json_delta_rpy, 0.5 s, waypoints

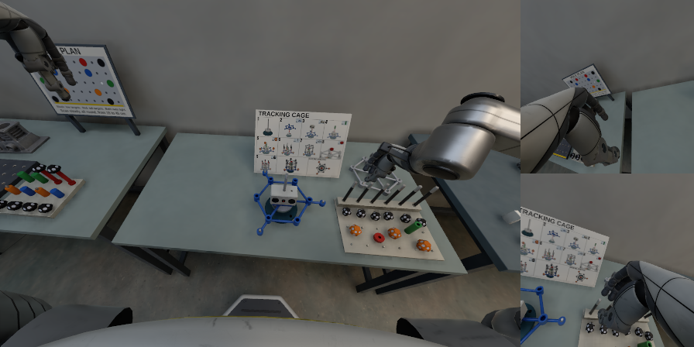R 486 -310 1069, 7 18 -98, 91 -41 -1, 25, tips 16 33 132, 25 74 135, 7 74 134, -11 44 70. L 502 417 1312, 0 0 -100, -87 -49 0, 35, tips 13 -16 134, 16 -87 136, 7 -47 80, -11 -43 71. Base. Camera 131 2 1485, 64 2 -77, 3 -100 0

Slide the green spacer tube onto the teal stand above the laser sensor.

{"right": {"position": {"x": -33.2, "y": -166.1, "z": -115.1}, "rotation": {"roll": -6.8, "pitch": 2.5, "yaw": -19.1}, "grip": 0.36, "thumb": {"thumb_x": -1.6, "thumb_y": -9.7, "thumb_z": 1.6}, "index": {"index_x": 0.1, "index_y": 3.1, "index_z": 0.6}, "middle": {"middle_x": -0.1, "middle_y": 3.7, "middle_z": 1.4}, "ring": {"ring_x": 0.0, "ring_y": 0.1, "ring_z": 1.4}}, "left": {"position": {"x": 0.1, "y": -0.2, "z": 0.2}, "thumb": {"thumb_x": 0.1, "thumb_y": 0.3, "thumb_z": 0.0}, "index": {"index_x": 0.5, "index_y": -0.5, "index_z": 0.0}, "middle": {"middle_x": 0.0, "middle_y": -0.1, "middle_z": -0.2}, "ring": {"ring_x": 0.0, "ring_y": -0.2, "ring_z": -0.3}}, "base": {"forward": -0.1, "left": 0.2, "turn_left": 0.0}}
